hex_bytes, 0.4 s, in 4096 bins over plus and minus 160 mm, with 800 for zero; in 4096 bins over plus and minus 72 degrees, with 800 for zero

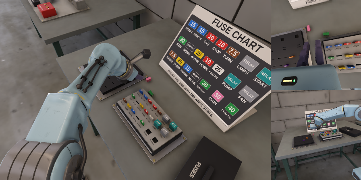R 23 489 464, 56 74 37, 55 1 -84, 18. Base. Camera 585, 1 78 63, 100 -2 0

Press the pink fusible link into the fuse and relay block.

8CB6BBA1F7FC6FB802C0F800800800
